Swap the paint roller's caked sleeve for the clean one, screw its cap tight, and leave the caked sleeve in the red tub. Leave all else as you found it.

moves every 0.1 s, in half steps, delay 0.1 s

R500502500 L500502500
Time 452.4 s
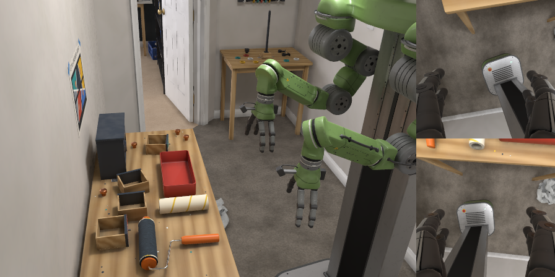C528 R549673573492599492472505596126t518426647i518574647m482574647r482426647e621643599 L571683490495600505500495600126t518574647i518426647m482426647r482574647e646645503

B504499499
B514496498
B527493497
B539489495
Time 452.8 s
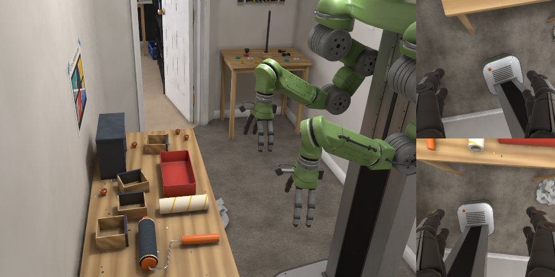C528 R545672573491599492473505596126t518426647i518574647m482574647r482426647e615643599 L566682490494600505500495600126t518574647i518426647m482426647r482574647e639645502

B547487494
B552486494
B550487494
B545488494
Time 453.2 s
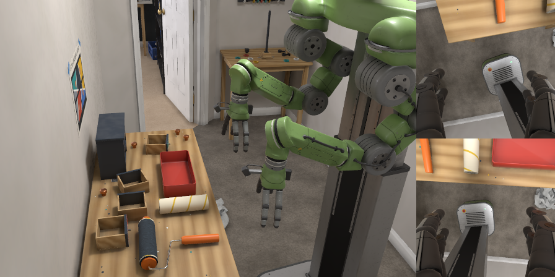C528 R518673573492599492475505597126t518426647i518574647m482574647r482426647e593643597 L538683489495600506502495600126t518574647i518426647m482426647r482574647e616645501

B536490495
B524493497
B511497498
hold
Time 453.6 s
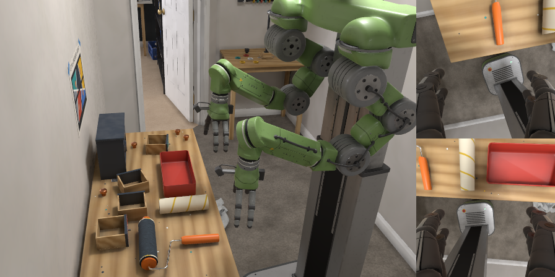C528 R508673573493599492476506597126t518426647i518574647m482574647r482426647e582643597 L528683489495600506503495600126t518574647i518426647m482426647r482574647e604645500

hold
hold
hold
hold
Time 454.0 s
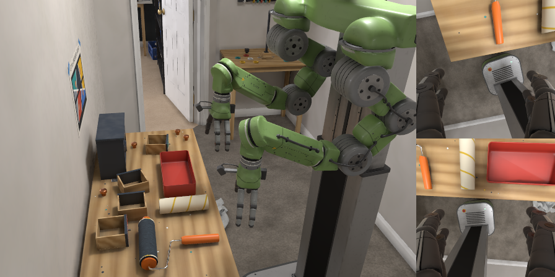C528 R510673573492599492476505597126t518426647i518574647m482574647r482426647e582643597 L529682489495600506503495600126t518574647i518426647m482426647r482574647e604645500

hold
hold
hold
R492510508504500504500t500504500i500496500m500496500r500504500 L500506500500494500500t500495500i500505500m500505500r500495500
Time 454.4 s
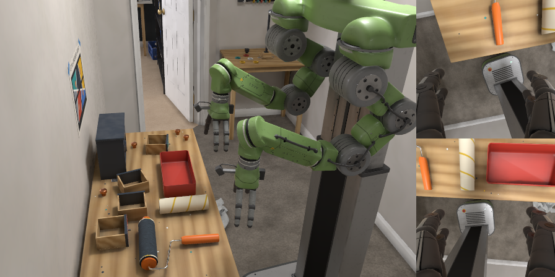C528 R510673573492599493476505597126t518426647i518573647m482573647r482426647e582643597 L529683489495600506503495600126t518574647i518426647m482426647r482574647e604645500

R479522521510498508500t500510500i500490500m500490500r500510500 L496512500500484498500t500490500i500510500m500510500r500490500
R461530533516496511500t500512500i500489500m500489500r500511500 L488516502502468496500t500488500i500512500m500512500r500488500e490502498
R445536544523494517500t500510500i500489500m500489500r500511500e492514496 L484520503502452496500t500490500i500511500m500511500r500489500e484506497
R426540548527494525500t500507500i500489500m500489500r500511500 L480524503502440496500t500493500i500511500m500511500r500489500
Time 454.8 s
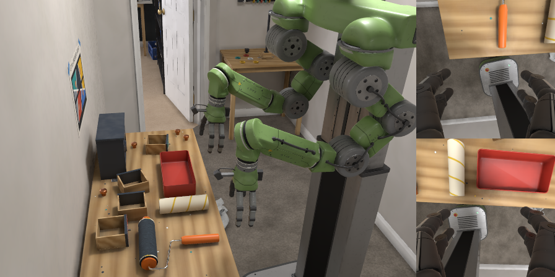C528 R501679580484599504473492596106t518439647i518561647m482561647r482439647e581646596 L527686489496600505480494598106t518561647i518439647m482439647r482561647e602646499

R406542549529492535500t500505500i500489500m500489500r500511500 L476526503502430494500t500495500i500511500m500511500r500489500
R387540544527488543500t500505500i500489500m500489500r500511500 L472526505502422494500t500495500i500511500m500511500r500489500
R375534532522486549500t500506500i500489500m500489500r500511500 L470528505500418494500t500494500i500511500m500511500r500489500
R372526514514486556500t500507500i500489500m500489500r500511500 L468528505500416494500t500493500i500511500m500511500r500489500
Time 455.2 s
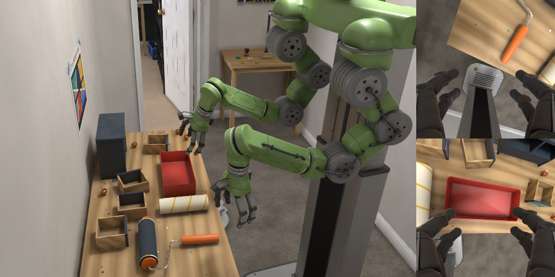C528 R477687590456587519472466590086t518446647i518548647m482548647r482452647e576656594 L521691490498600504430495571085t518554647i518452647m482452647r482548647e595652498

R376516498508484560500t500508500i500489500m500489500r500511500 L466528507500412494500t500492500i500511500m500511500r500489500
R389506482502482558500t500509500i500489500m500489500r500511500 L468526507500414494500t500491500i500512500m500512500r500488500
R401496469496480556500t500509500i500488500m500488500r500512500 L468524507500416494500t500491500i500510500m500510500r500490500
R413482463494478558500t500509500i500495500m500495500r500505500e502512500 L468522509500418496500t500491500i500505500m500505500r500495500e468508499
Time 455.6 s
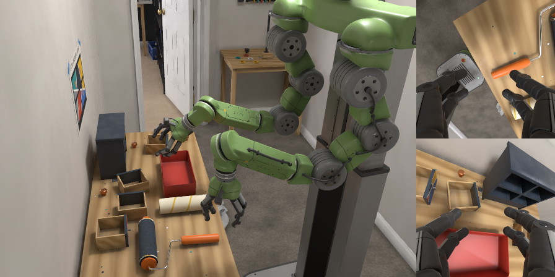C528 R451687587422562514478454586062t518457647i518535647m482535647r482465647e573663594 L513697492501600504401500514061t518543647i518466647m482466647r482534647e586657497

R421466457496474560500t500510500i500494500m500494500r500506500 L468520509498418496500t500490500i500503500m500503500r500497500
R432440448504468564500i500498499m500498499r500502499 L470518509498418496500t500498499i500505499m500505499r500495499
R444424444510466564500t500506499i500487497m500487497r500513497 L472518509498422496500t500490498i500518496m500518496r500482496
R467438455510472550500t500502500i500499500m500499500r500501500 L478512507498444498500t500496500i500501500m500501500r500499500
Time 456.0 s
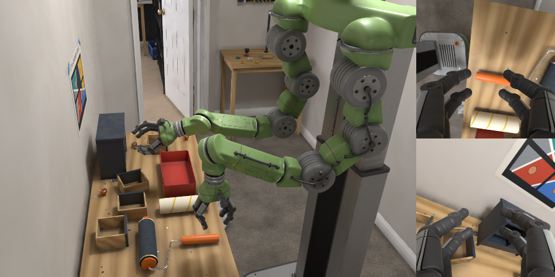C528 R433672574402517493484441579042t518468647i518525646m482525646r482475646e571666593 L506701494503600503413504450039t518532646i518477645m482477645r482523645e579659497

R487462472509484532500t500503499i500497500m500497500r500503500 L488508504498468500500t500492499i500505499m500505499r500495499
R499472482509490522500t500503500i500504501m500504501r500496501 L494506504500478500500t500500501i500491502m500491502r500509502
R501474482507490518500 L496504504500480500500i500494501m500494501r500506501
R499476482507490518500 L494504502498480500500
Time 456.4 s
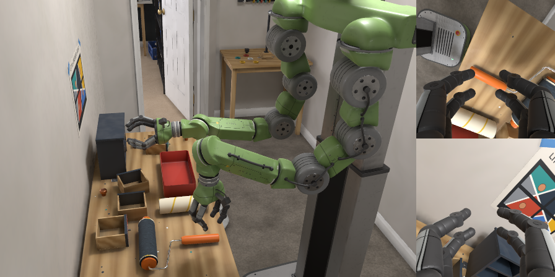C528 R432666571401504486487435575041t518470646i518527646m482527646r482473646e570666593 L504702494503600503422504437042t518530647i518472647m482472647r482528647e577660497

R497480484507490516500 L492506502498480500500t500501500
R500488490i500501500m500501500r500499500 L492504502500480500500
R502496496502496502500 L494504504500482500500e490508500
L496506504500482498500
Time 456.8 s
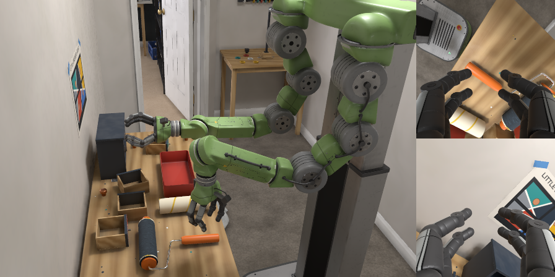C528 R432663568402497482489432572042t518471647i518529646m482529646r482471646e569659593 L502703495503600502434503425045t518531647i518470647m482470647r482530647e575660498

L496502502500488500500
hold
hold
hold
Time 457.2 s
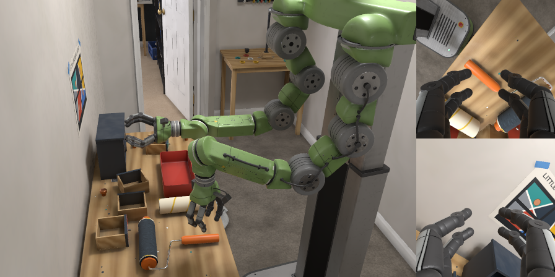C528 R432663568402497482489432572042t518471647i518529646m482529646r482471646e569657593 L502703495503600502437504423045t518531647i518470647m482470647r482530647e574660498

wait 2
L502504500
hold
R504502500
hold
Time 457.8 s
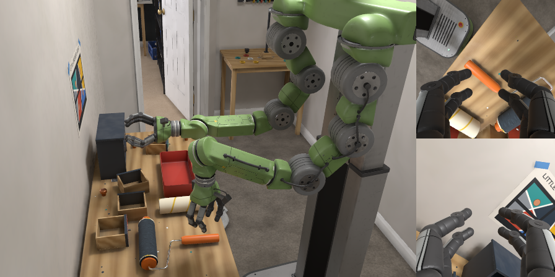C528 R432663568402497482489432572042t518471647i518529646m482529646r482471646e569656593 L502703495503600502437504423045t518531647i518470647m482470647r482530647e574660498

hold
R496492498496498506500 L500502500500496500500
R490480494492496512500 L498502502500492500500
R482462489489492520500 L496502502498486500500
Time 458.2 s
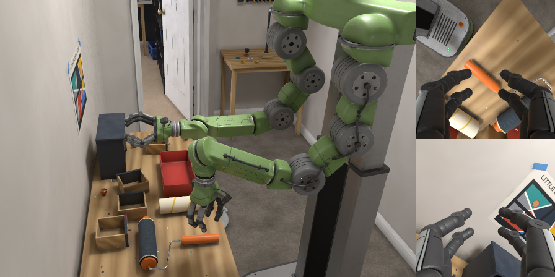C528 R431661568402493481491433574042t518471647i518529646m482529646r482471646e568656593 L502703495503600502439504421045t518531647i518470647m482470647r482530647e574661498

R475442479485486531500e460510493 L494504504498482500500e498498500
R475426465481476537500e448514494 L490504504498476498500
R480418451479464541500 L488506504498470498500
R494416434481448541500 L486504506498466500500
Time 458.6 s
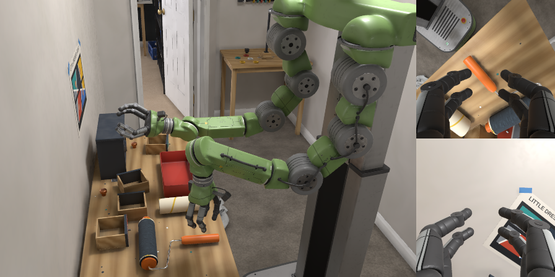C528 R426644560412464467493442581042t518471647i518529646m482529646r482471646e557658591 L499704496504600501454503411045t518531647i518470647m482470647r482530647e572661498

R507422420485436536500 L488506506500464500500
R523444409493422528500 L488506506500464498500
R537466409505412518500 L488504506498466498500
R549498416520408505500 L488504506498466500500
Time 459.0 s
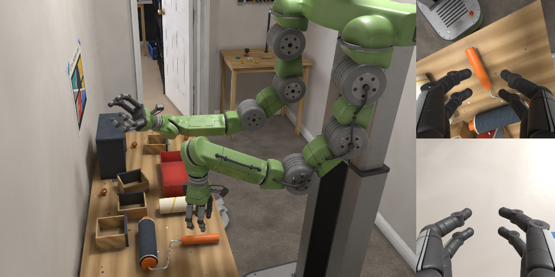C528 R431631540451447431461442572042t518471647i518529646m482529646r482471646e538655590 L496705498504600501480502402045t518531647i518470647m482470647r482530647e569661498

R556524430532408495500 L488506506498466500500
R556544452542416485500e412448507 L488506506498466500500
R551558474549428480500e420446507 L488506506498468498500e494496500
R544560497551440478500 L492504504498472498500
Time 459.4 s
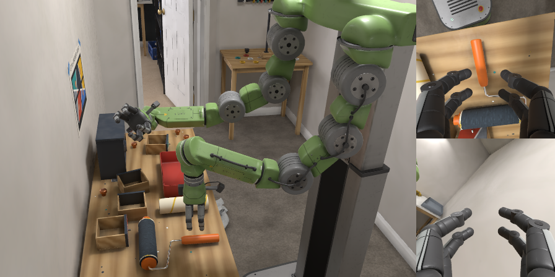C528 R445642528505477403424436511042t518471647i518529646m482529646r482471646e520645591 L493706499505600501508500400045t518531647i518470647m482470647r482530647e566660499

R534556509549454480500 L494502502500478500500
R522542513538470487500 L496502502500484500500
R514526512524482491500 L498502500500490500500
R510512506512492496500 L500502500
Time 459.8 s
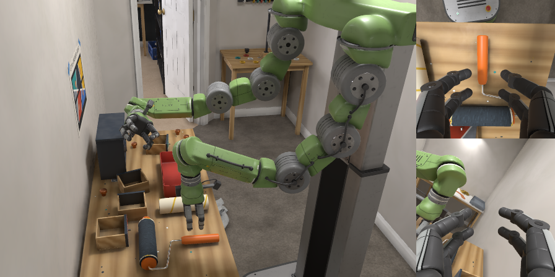C528 R450650530522498403418445482042t518471647i518529646m482529646r482471646e512639592 L492706499505600501518500402045t518531647i518470647m482470647r482530647e564660499

hold
hold
hold
L500512502
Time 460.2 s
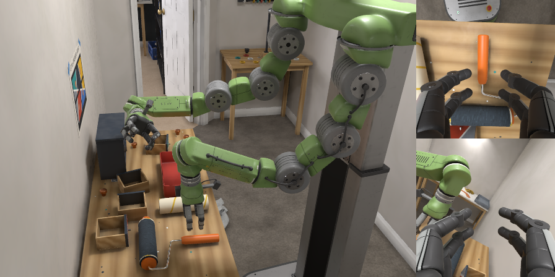C528 R450650530523500403418446481042t518471647i518529646m482529646r482471646e512638592 L492706499505600501518500402045t518531647i518470647m482470647r482530647e564660499

L498524504
L496538506
R502502500 L496550506
L496556506500500502500
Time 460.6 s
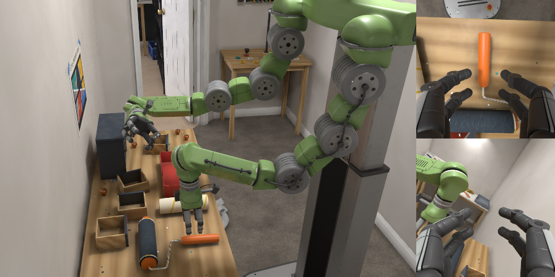C528 R450650530523500403418446481042t518471647i518529646m482529646r482471646e512638592 L491715501506600501518500402045t518531647i518470647m482470647r482530647e564661499

L498556504
L500550502
L500540502
L500528500
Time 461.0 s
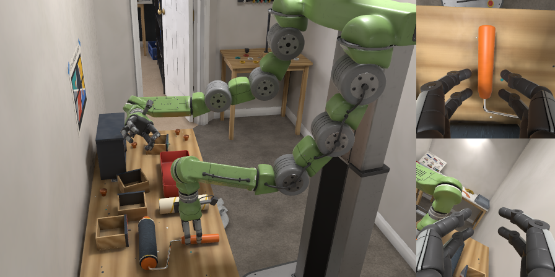C528 R450650530523500403418446481042t518471647i518529646m482529646r482471646e512638592 L490724501505600501518500402045t518531647i518470647m482470647r482530647e564662499

L502518500
L502510500
hold
hold
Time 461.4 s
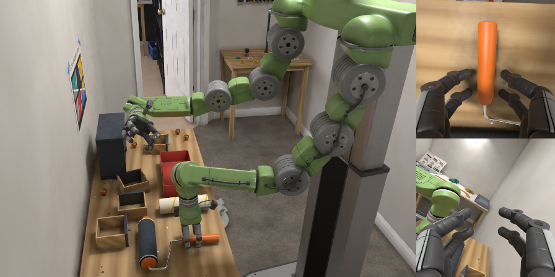C528 R450650530523500403418446481042t518471647i518529646m482529646r482471646e512638592 L490727501505600501518500402045t518531647i518470647m482470647r482530647e564662499

hold
Lt500495500i500506500m500506500r500494500
Lt500489500i500511500m500511500r500489500
Lt500488500i500512500m500512500r500488500
Lt500494500i500504500m500504500r500496500
Lt500493498i500511497m500511497r500489497
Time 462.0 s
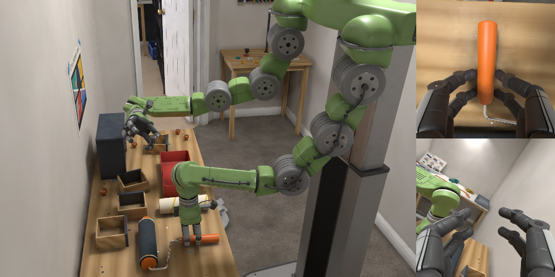C528 R450650530523500403418446481042t518471647i518529646m482529646r482471646e512638592 L490727501505600501518500402025t518520647i518479647m482479647r482521647e564662499

Lt500484493i500524489m500525489r500476489
Lt500475488i500536481m500536481r500464481
Li500535481m500535481r500465481
R504500498502500496500 L502498500t500476488i500535481m500535481r500465481
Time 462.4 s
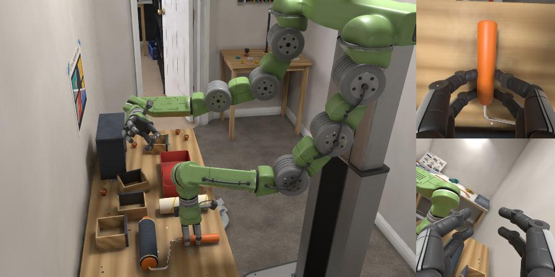C528 R450650530523500403418446481042t518471647i518529646m482529646r482471646e512638592 L490727501505600501518500402021t518518646i518481646m482481646r482518646e564662499

R504502496504500490500 L502492500m500536480
R508504494505500478500 L502482500r500465481
R510504490509500464500 L502472500
R512504486512500448500 L502460496498500504500
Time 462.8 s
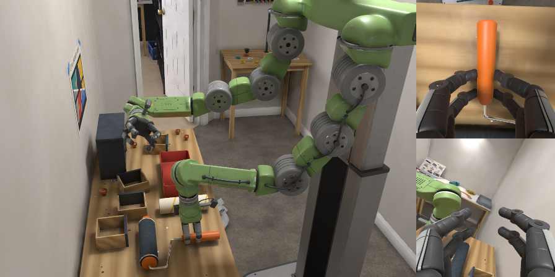C528 R451651529523500403410461478042t518471647i518529646m482529646r482471646e512638591 L490723501505600501518500402021t518518645i518481646m482481646r482518646e564662499

R515504481516500433500 L502444490496500510500
R519504479518500425500 L503434480497500516500
R519502477519500421500 L507430470495498522500
R519502477519500417500 L509424460493498530500
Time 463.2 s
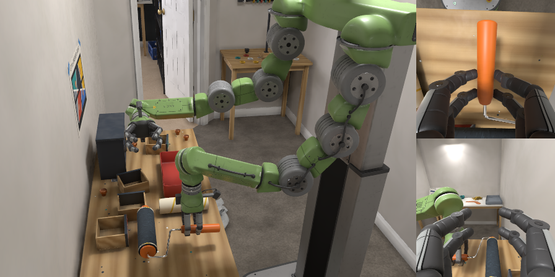C528 R454652524523500403404516477042t518471647i518529646m482529646r482471646e515637590 L491710497495600498519499402021t518518645i518481646m482481646r482518646e569663499

R517500477519500417500 L509422454493498536500
R517498475519500419500 L508420450491496538500
R515496475519500417500 L508420448491496540500
R513494478519500417500 L508422448491498540500
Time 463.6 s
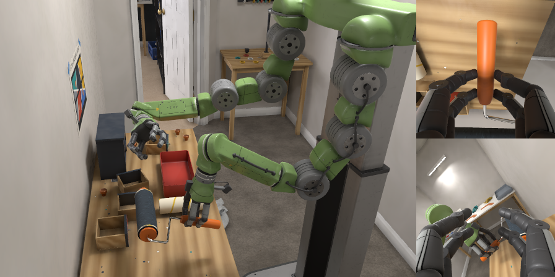C528 R457651519523500403433573484042t518471647i518529646m482529646r482471646e517635588 L491692486468594493521500402021t518518645i518481646m482481646r482518646e581665497

R513492478521500419500 L508426450491498538500
R511492478521500419500 L509432456491498534500
R509492476519500417500 L507444462493498528500
R505492476519500419500 L505458472495498522500
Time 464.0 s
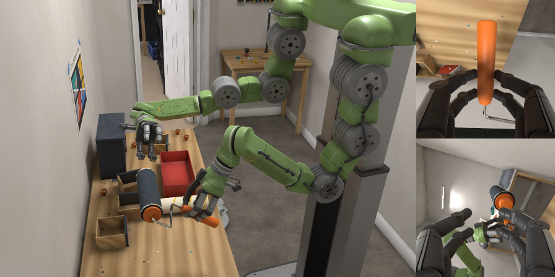C528 R459649514524500403489599497042t518471647i518529646m482529646r482471646e518631585 L492677476446583487523500403021t518518645i518481646m482481646r482518646e589667497

R503492476520500423500 L503474484497498516500
R503492478518500429500 L504486492498498510500
R503494482514500442500
R502496488511500458500 L502498500
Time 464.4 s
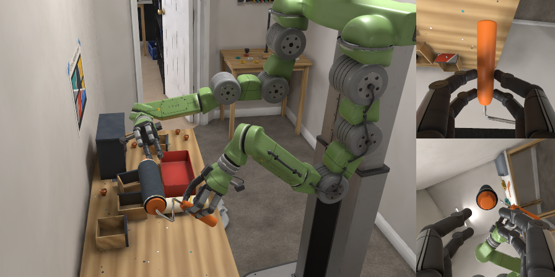C528 R459648509524500403541591510042t518471647i518529646m482529646r482471646e517626583 L492673473441579485524500403021t519518645i518481646m482481646r482518646e591667497

R502496492507500472500
R502500496503500484500
hold
hold
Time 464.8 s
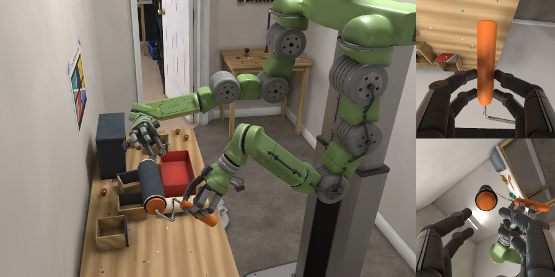C528 R459647508524500403553584513042t518471647i518529646m482529646r482471646e517626583 L492673473441579485524500403021t519518645i518481646m482481646r482518646e591667497

hold
L504498500498500504500
R504500500t500502500i500498500m500498500r500502500
R504500494500500500500t500504499i500495499m500495499r500505499e504506498 L502500502
R506500486500500498500t500502500i500498500m500498500r500502500e504512494 L502500502
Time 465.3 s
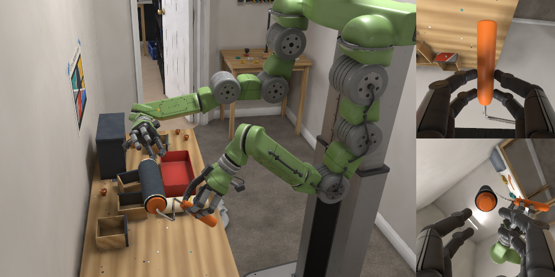C528 R459647507524500403554583513037t518473646i518526646m482526646r482474646e517627582 L492673473440579485524499403021t519518645i518481646m482481646r482518646e592668497

R509502472500500496500t500503499i500495499m500495499r500505499e506518490 Le500496502
R511502462502500496500t500499501i500501501m500501501r500499501e507522484 Le504492502
R513502458502498494500e505522482 Le506494502
R513502458500500494500e503518484
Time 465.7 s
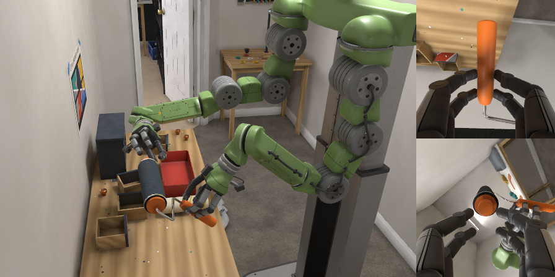C528 R462647498525500403557581515037t518473647i518526647m482526647r482474647e518631579 L492673473440579485524499403021t519518645i518481646m482481646r482518646e592667497

R509500468500500496500i500501500m500501500r500499500e504516486 Le502500500
R507502482e504512492
R504500492e502504496
Re500500500
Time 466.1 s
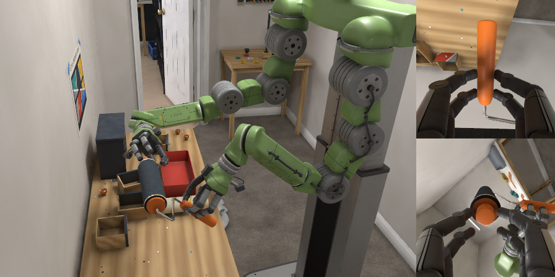C528 R462647494525499403558580515038t518473647i518527647m482527647r482473647e519633577 L492673473440578485524499403021t519518645i518481646m482481646r482518646e592667497

hold
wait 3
R504500502t500507500i500494500m500494500r500506500
R504500502498500498500t500512500i500489500m500489500r500511500
R504500502t500513500i500488500m500488500r500512500
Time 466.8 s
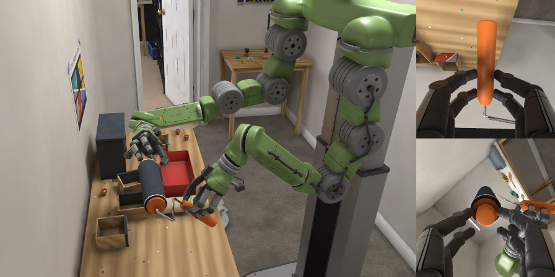C528 R462647494525499403558580514031t518477647i518524647m482524647r482476647e519633577 L492673473440579485524499403021t519518645i518481646m482481646r482518646e592667497

R504500502498498500500t500505497i500492497m500493497r500507497
R504500502498498504500t500515492i500477489m500483491r500517491
R504502500498500508500t500524487i500464480m500473484r500527484
R504502500496502512500t500526488i500462480m500475486r500525486
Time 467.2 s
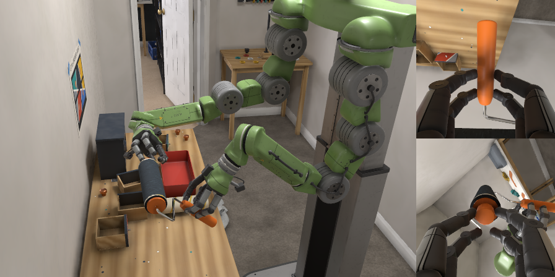C528 R463647494526498403557581514027t519479646i518523647m482508641r482493641e519634577 L492673473440578485524500403021t519518645i518481646m482481646r482518646e592667497

R504502502495500516500t500526487i500462480m500482490r500518490
R504504502495500522500
R504506500493502526500
R504506500491502530500
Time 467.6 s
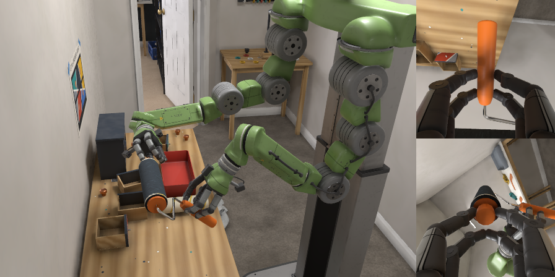C528 R463648494525499403543590510026t520480646i518522647m482505640r482495640e520635578 L492673473440578485524499403021t519518645i518481646m482481646r482518646e592667497

R504506502489500536500
R504508502487500544500
R504508500486502554500 L502498502502500500500
R502512500480502575500
